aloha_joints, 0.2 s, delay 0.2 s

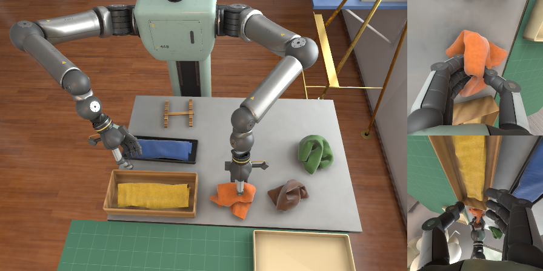R joints 118 45 -111 105 -51 14 -28, 610 -126 953, 31 42 -85, -94 -1 -34, 38, tips 0 -29 145, 23 27 147, 0 27 147, -23 27 147. L joints 111 38 -121 92 -61 0 -36, 656 254 835, 32 2 -95, 95 0 32, 8, tips 0 15 145, 23 -10 147, 0 -10 146, -23 -9 147. Torso joints 607. Base. Camera 1092 184 1870, -54 -6 -84, -5 100 -4
[1.929, 0.660, -2.106, 1.609, -1.067, -0.006, -0.630, 0.06, 0.000, 0.015, 0.145, 0.023, -0.010, 0.147, 0.000, -0.010, 0.146, -0.023, -0.009, 0.147, 2.054, 0.792, -1.944, 1.836, -0.896, 0.238, -0.497, 0.30, 0.000, -0.029, 0.145, 0.023, 0.027, 0.147, 0.000, 0.027, 0.147, -0.023, 0.027, 0.147, 0.607, 0.000, 0.000, 0.000]

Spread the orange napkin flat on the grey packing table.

[1.929, 0.660, -2.106, 1.609, -1.067, -0.006, -0.630, 0.00, 0.000, 0.008, 0.145, 0.023, -0.002, 0.147, 0.000, -0.002, 0.147, -0.023, -0.001, 0.147, 2.054, 0.792, -1.944, 1.836, -0.896, 0.238, -0.497, 0.31, 0.000, -0.029, 0.145, 0.023, 0.026, 0.147, 0.000, 0.026, 0.147, -0.023, 0.027, 0.147, 0.607, 0.000, 0.000, 0.000]
